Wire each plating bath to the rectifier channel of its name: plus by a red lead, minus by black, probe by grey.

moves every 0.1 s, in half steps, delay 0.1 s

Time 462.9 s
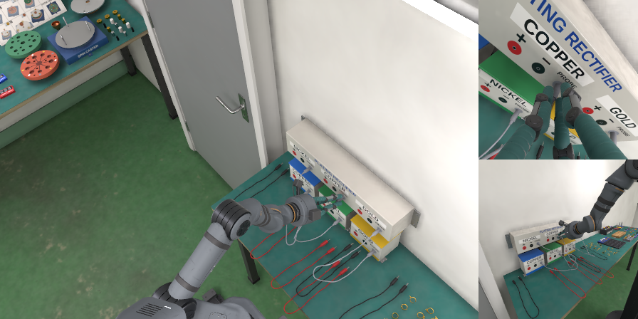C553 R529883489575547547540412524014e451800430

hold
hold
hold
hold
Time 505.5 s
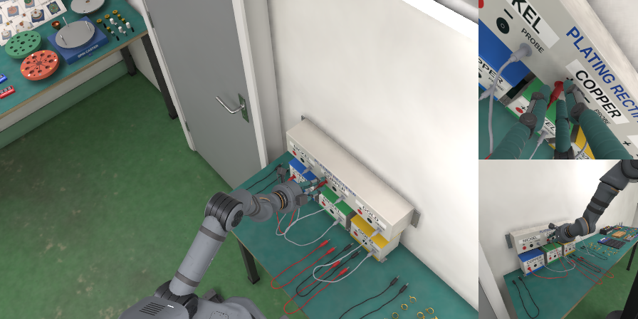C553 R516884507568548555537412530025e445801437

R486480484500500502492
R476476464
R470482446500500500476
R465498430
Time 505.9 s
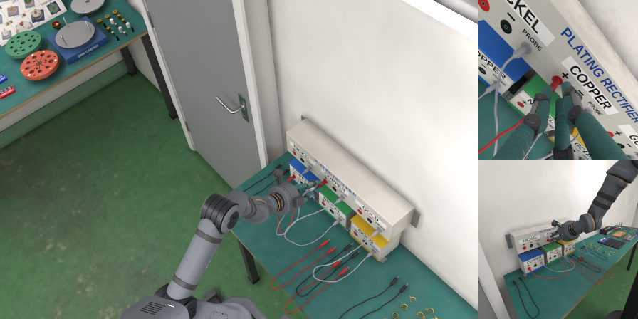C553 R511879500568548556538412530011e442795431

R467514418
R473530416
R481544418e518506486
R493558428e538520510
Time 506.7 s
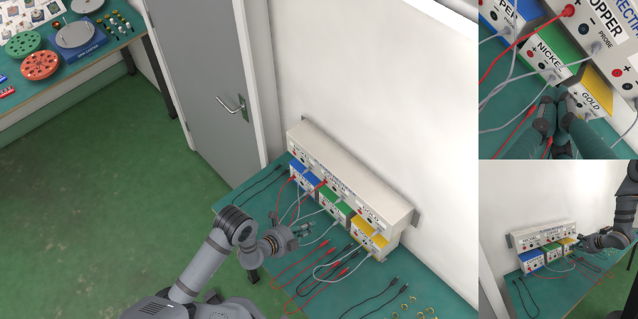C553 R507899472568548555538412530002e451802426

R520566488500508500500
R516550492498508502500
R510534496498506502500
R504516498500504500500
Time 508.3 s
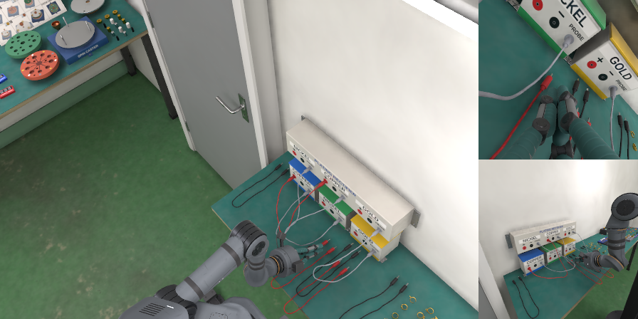C553 R511927466573548549540412526002e458832430

R488506520
R488500518
R492500512
hold
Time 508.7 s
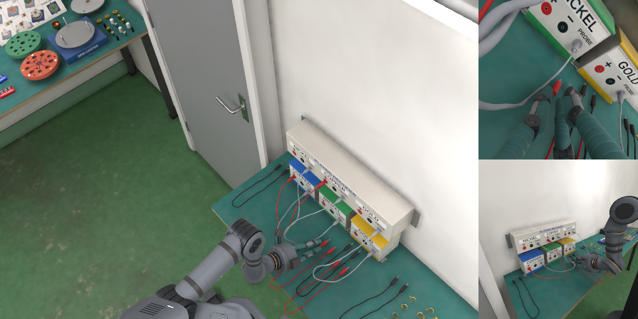C553 R509928470573548548540412526025e455833433

hold
hold
hold
R516500506
R530504512
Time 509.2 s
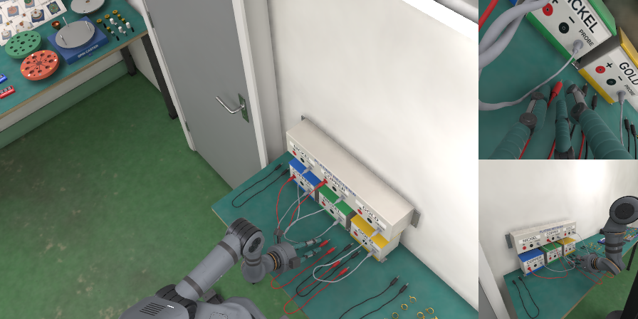C553 R510928470573548549540412526025e455833433

R528514510
R514520504500498500495
R502516502
R500510500500500500476
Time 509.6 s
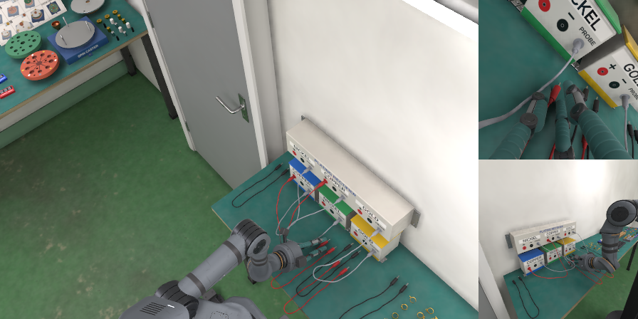C553 R514931471573548549540412526021e458836433

hold
R502502506
R502502504
hold
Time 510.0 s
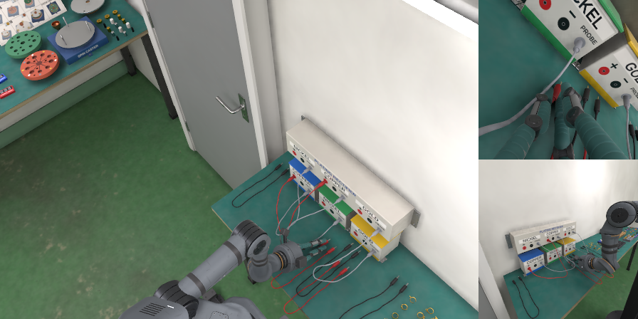C553 R514931472573548549540412526015e458837433

hold
hold
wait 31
R488494492
R474484482
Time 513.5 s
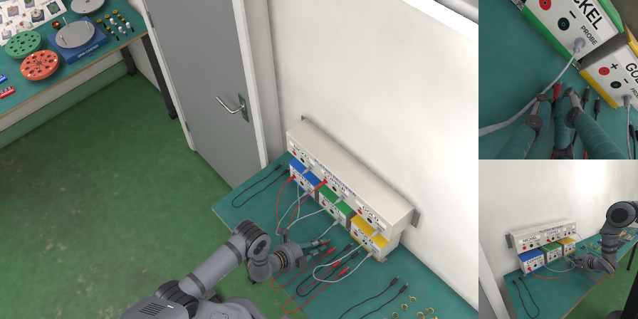C553 R514931472573548549540412526015e458836433

R464472476
R464470472
R480464478
R502458486
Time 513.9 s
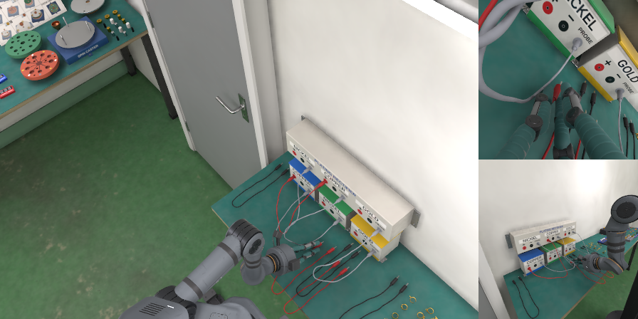C553 R507926467573548549540412526015e455832431

R526454500500496500500
R540452518500494500500
R546458540500494500500
R543468560500494500500
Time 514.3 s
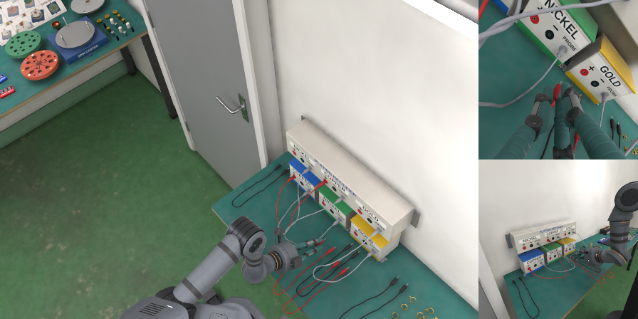C553 R512915468571548551539412527015e459820429

R539484562500496500500
R532496556
R508504556
R483512560
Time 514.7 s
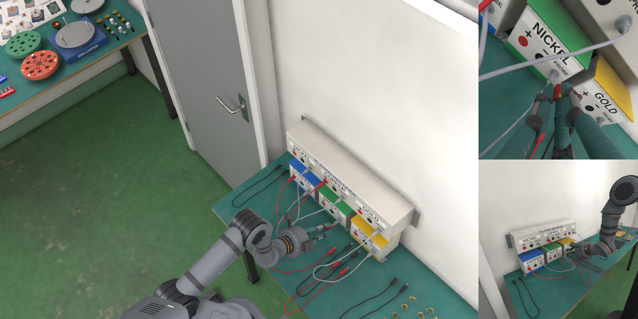C553 R520913481570548552539412528015e459819435

R461520564
R451526564
R456524556
R470520546
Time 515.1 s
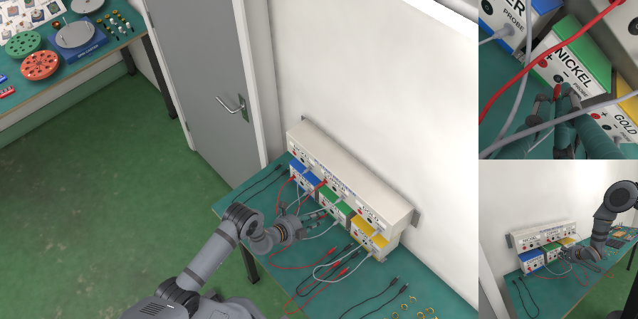C553 R512917495570548552539412528015e450825444

R486514534
R498512526
R502506514
hold
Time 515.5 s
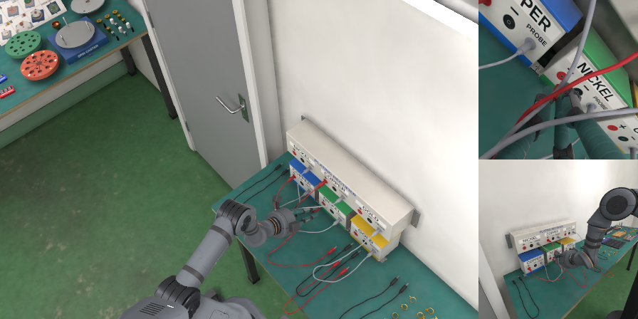C553 R509920502570548552539412528015e448828448

hold
hold
hold
hold
R502500502
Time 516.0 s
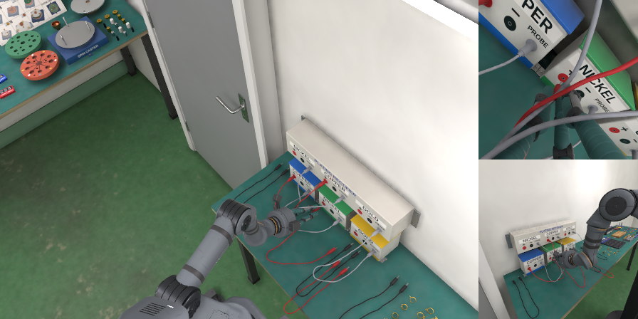C553 R509920502570548553539412528015e448828448

R504500504
R508500506500500498500
R506502506
R504500504
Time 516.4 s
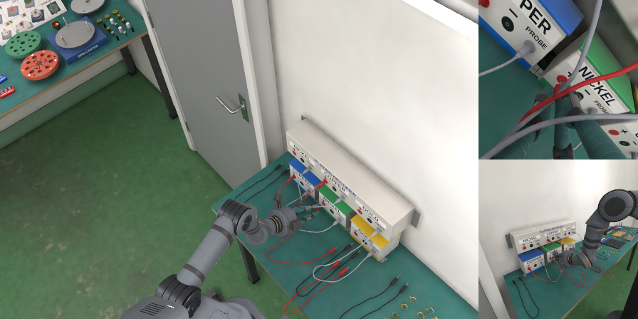C553 R510921503571548552538412528015e449829448

R504500504
R506500504
R506500504
R506498504
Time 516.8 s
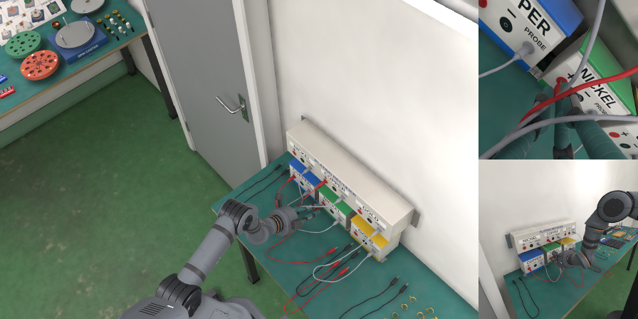C553 R511921504571548552538412528015e449830448

hold
hold
R500500500500500500500
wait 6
R502498502
R506496504502500498500
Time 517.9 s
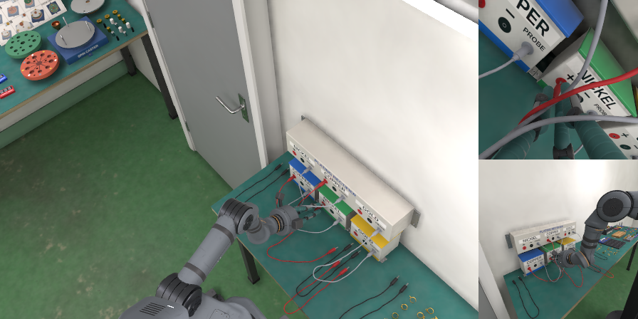C553 R512921504570548552538412529015e449829449

R510496508
R512496508
R512494508504500498500
R514494510504500496500
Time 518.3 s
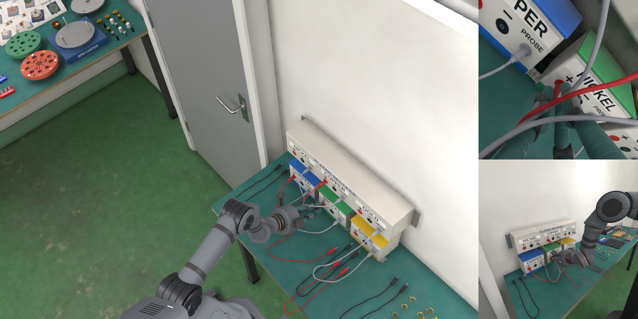C553 R513920505570548553538412528015e450830449

R518494512
R520492514504500496500
R520492512504500496500
R522490514
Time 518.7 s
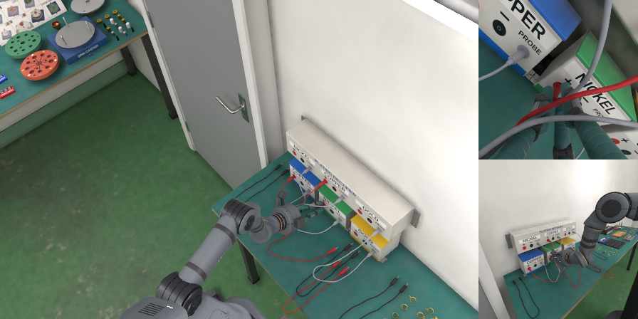C553 R514920505571547553538412528015e451831449

R526490518504500494500
R530488520
R504502502500500500500
hold
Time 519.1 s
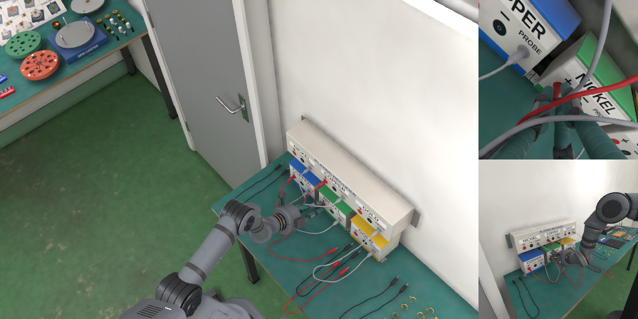C553 R514920505570547553538412528015e451830449

hold
R504502502
hold
hold
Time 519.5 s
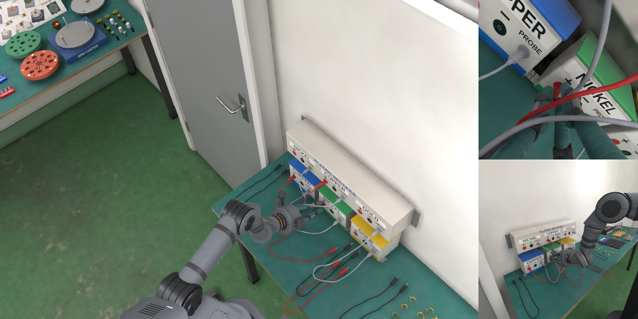C553 R514921505570547553538412528015e451830449

R502502500
R500502498
R498502498
hold
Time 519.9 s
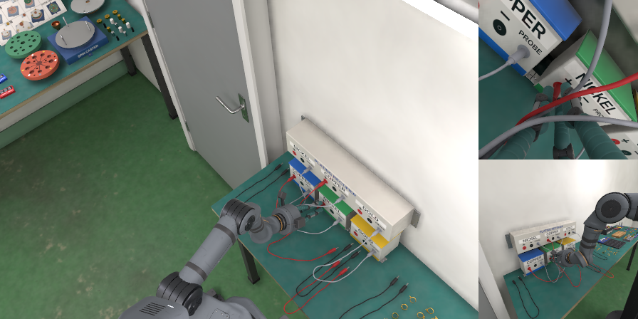C553 R514921505571547553537412528015e451830449

hold
hold
hold
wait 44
R498502498500500502510
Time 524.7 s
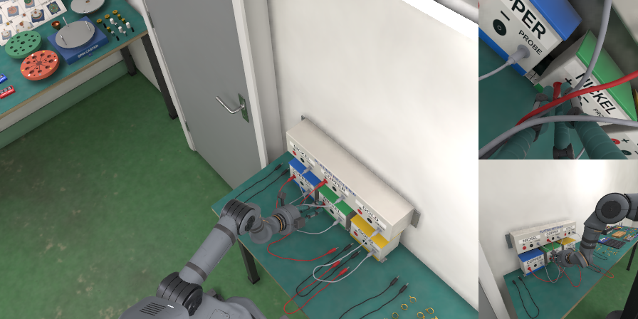C553 R514921505571546553537411528015e451831449

hold
hold
hold
R500492496
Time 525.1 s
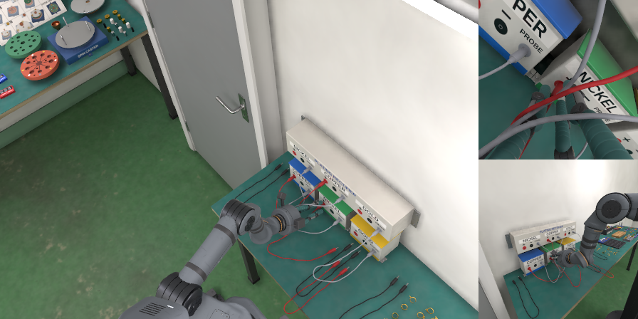C553 R513921505570547554538412528025e451831448

R496480488498500502500
R498474474
R510474456
R525480440
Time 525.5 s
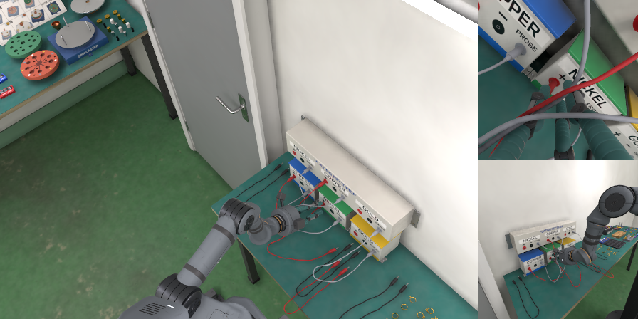C553 R513917501570548553539412528025e451826446

R533488432
R529490432500504500500
R513482436500510500500
R495476442500514500500
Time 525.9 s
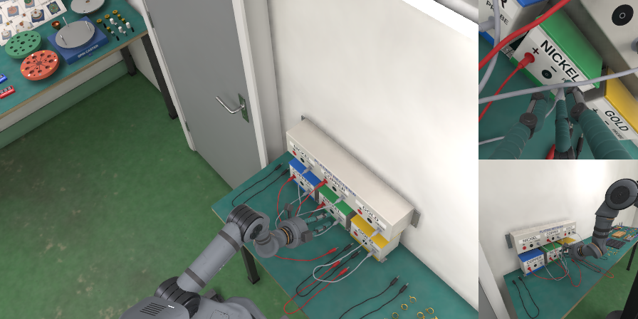C553 R519913484571548551540412527025e457820436

R480472448500518500500
R478480452498522500500
R486498452498522498500
R488522452500520498500
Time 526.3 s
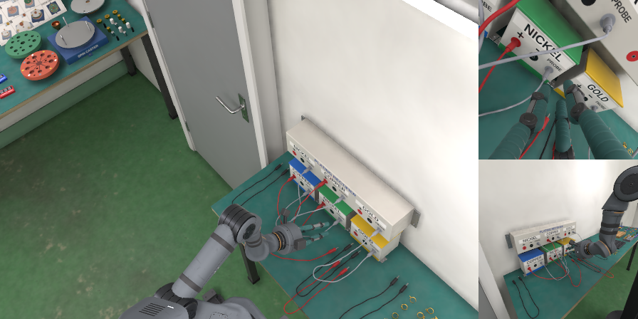C553 R515909473578548540543412522025e451815435

R484544452500520500500
R484556460500516500500
R490560472
R500552484500504500500
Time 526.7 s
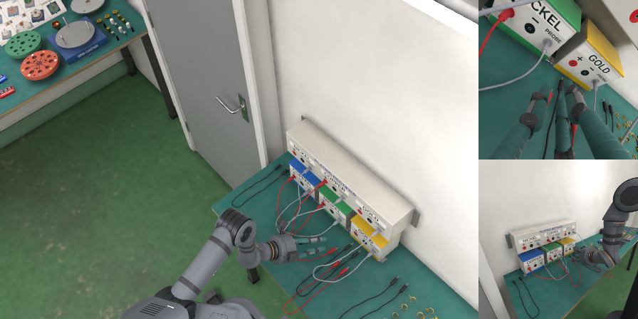C553 R513920464582548532545412517025e449826436

R508540494
R508524500
R504510500
R500502500
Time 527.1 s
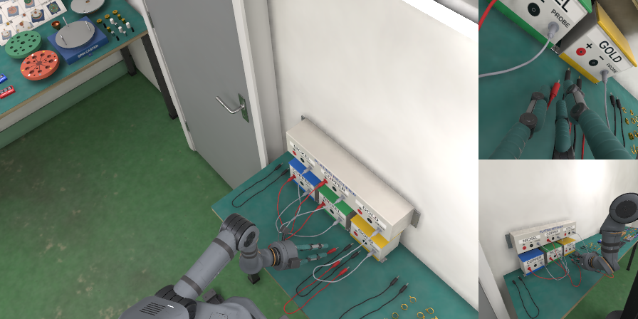C553 R514926464582548531545412516025e451831436

hold
hold
R510504502498494500500
R520506502498490500500
R526508500500488500500
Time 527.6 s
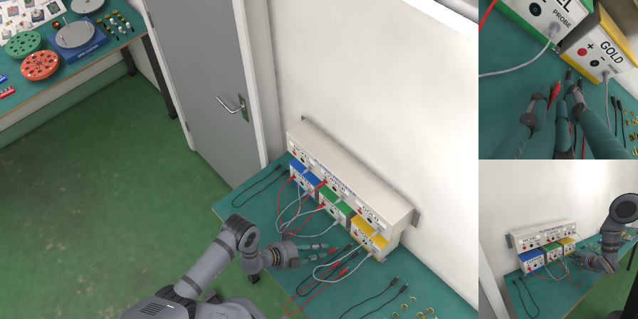C553 R515927464581548533545412518025e454832435

R526512500502488500500
R516518500500492500500
R508520500500496500496
R502514502
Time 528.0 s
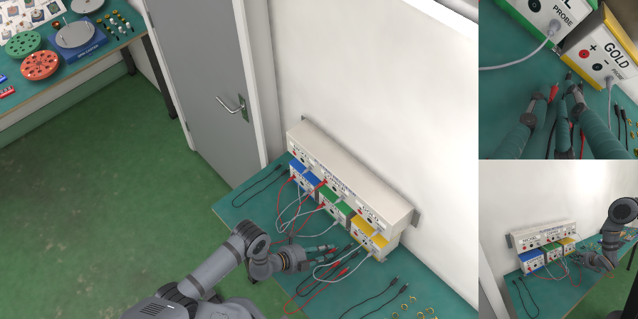C553 R520929464579548538543412521025e459835432

R500508500500500500476
hold
R502502502
hold
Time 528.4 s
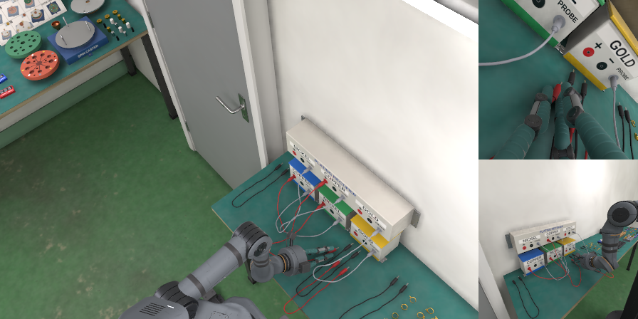C553 R520931464579548539543412521016e459837432

hold
hold
hold
R502500500
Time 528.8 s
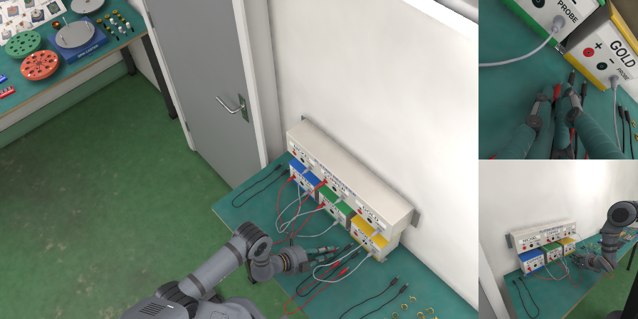C553 R520931464579548539543412521014e459837432

hold
hold
R500500500
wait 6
R492484500
R482466500500498500500
R470448504500492500500
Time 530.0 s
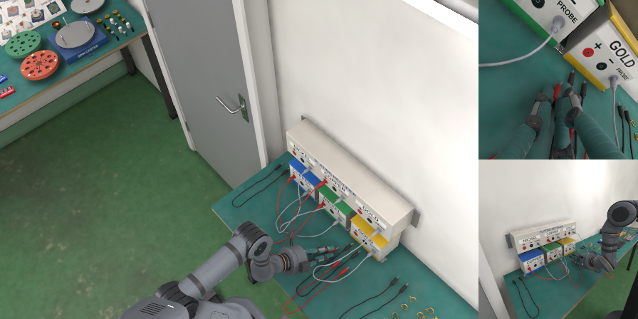C553 R519929464578548539543412521014e458833432

R458436508500484500500
R444428514500476500500
R436424519502474498500
R434424527502482498500
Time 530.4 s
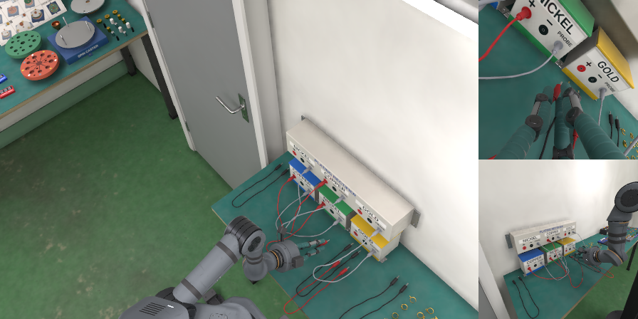C553 R509914466572548550540412527014e453817427

R436426533500492500500
R436430543
R440432551e432434537
R449436562e438442541
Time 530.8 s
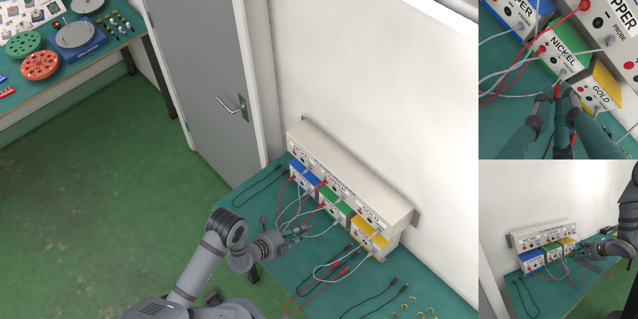C553 R494898474569548554538412529014e440802431

R459444576
R467452584
R469460590
R473472596500500500500
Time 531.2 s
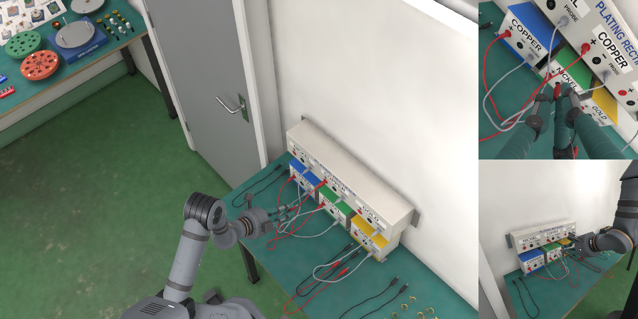C553 R486886491569548554538412529014e428793437

R479482600
R489488602
R497492602
R503494600
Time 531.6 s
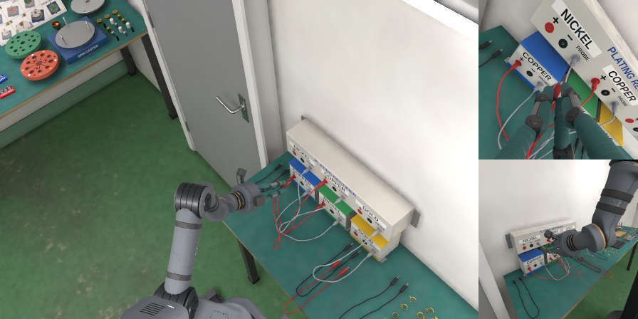C553 R482883513570549553539413529014e424795448

R509496596
R513500578
R515502560
R516502540
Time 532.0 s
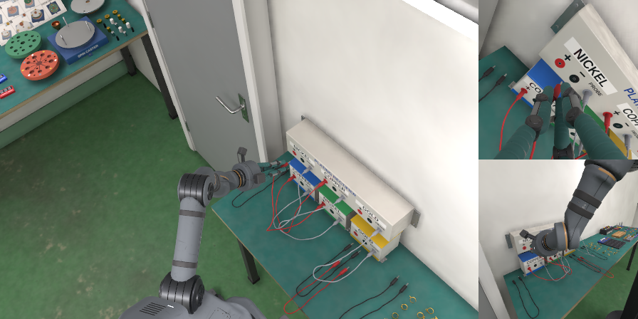C553 R483883532569549553539413529014e426801457

R516502526
R510502512
hold
hold
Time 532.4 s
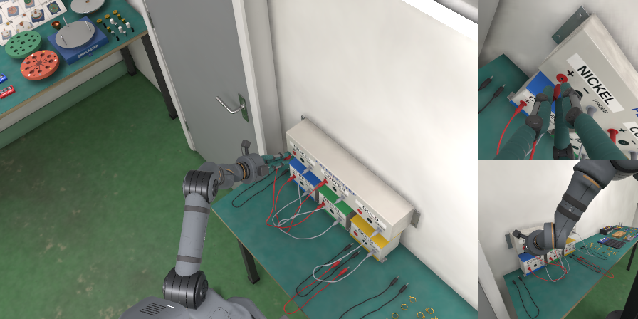C553 R486883537569548554539413529014e427802459

hold
hold
hold
hold
hold
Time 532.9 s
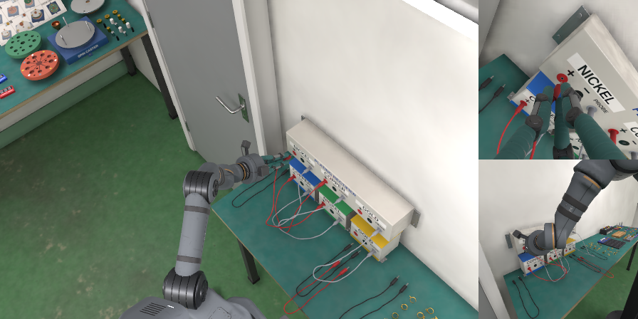C553 R486883537569548554539412529014e427802459

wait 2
R502500500
R504502504
R504504508500498500500
R506502508
R508500508
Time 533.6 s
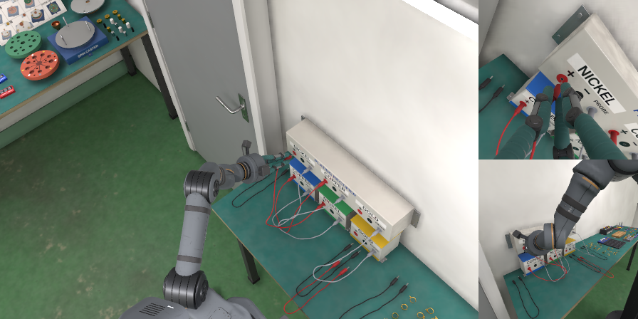C553 R486884538569548554538413530014e428803460

R508498506
R510500506
R512500506
R512498506502502498500
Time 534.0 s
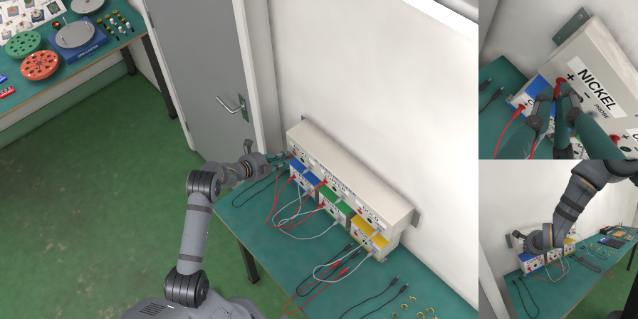C553 R488884539568549554538413530015e430803461

R516498508
R520498508
R520498506502500498500
R522496508
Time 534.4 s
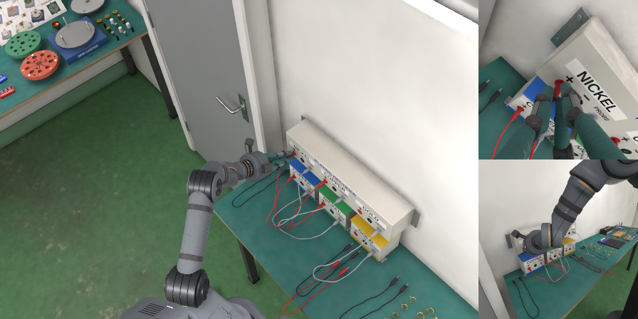C553 R489884540569548554538412529015e430804461

R526496510502502496500
R530496512
R534496512504502494500
R532496510
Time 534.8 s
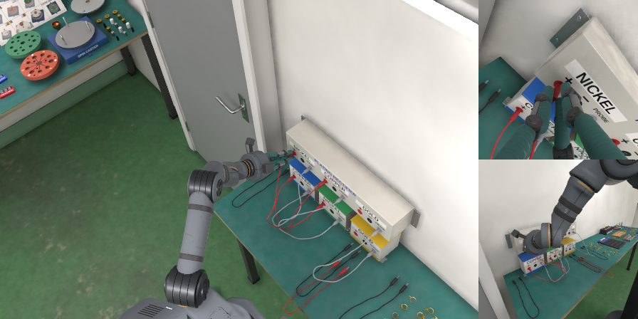C553 R490883541569548555538412529015e431804462

R504502502500500500500
hold
hold
R506502502500500500500
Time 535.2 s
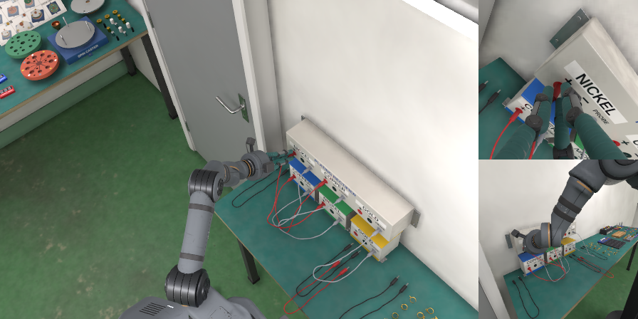C553 R490883541569548555538412529015e431804462

hold
hold
R502502500
R500502498
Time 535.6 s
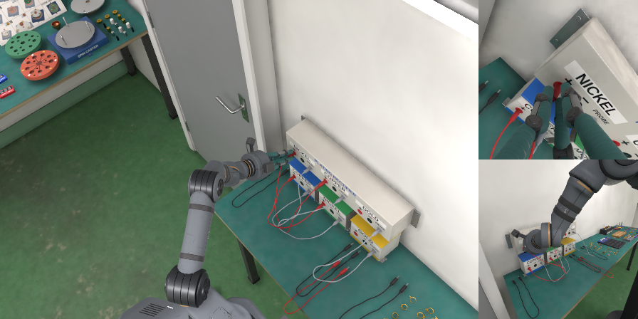C553 R490883541568548555538412530015e431804461

hold
hold
hold
hold
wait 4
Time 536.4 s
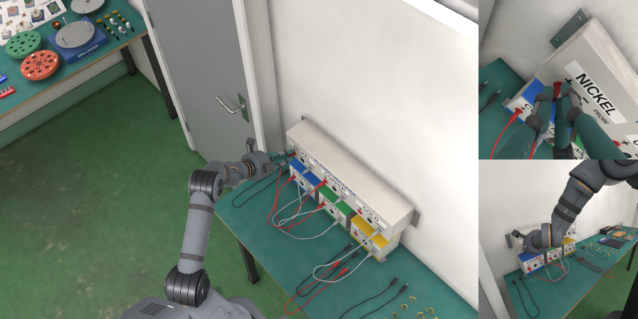C553 R490884541569548555537412529015e431804461

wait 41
R498502498498502500510
hold
R500502498500500502500
hold
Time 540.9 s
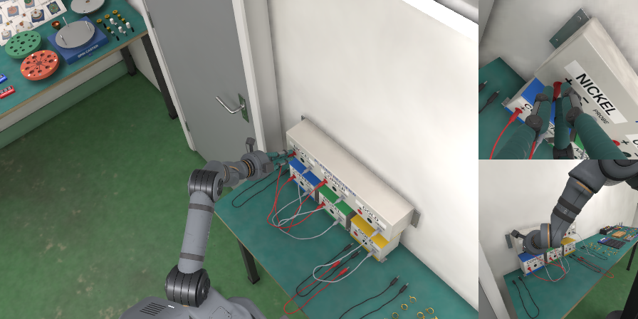C553 R490884541569548555537412529015e431804461

hold
hold
hold
hold
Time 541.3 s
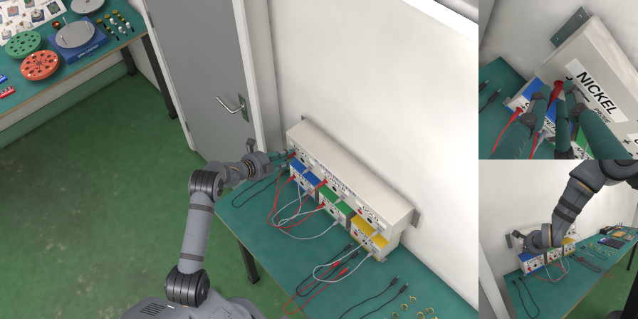C553 R490884540568548555538412529025e431804461

R498494498
R488482494
R476472492
R462468494500500498500
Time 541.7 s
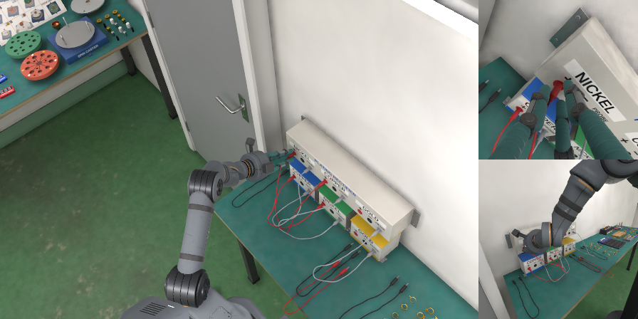C553 R488881540568548555538412529025e429801460

R454478502
R450504514
R450532524
R462564526
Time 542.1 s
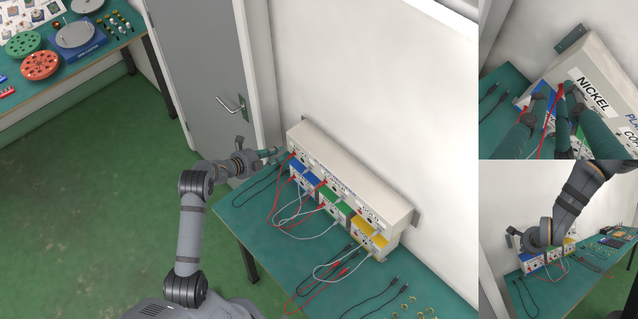C553 R479878540569548555538412529025e423800460

R474586524
R488600520
R496604520502496500500
R504604518502488500500
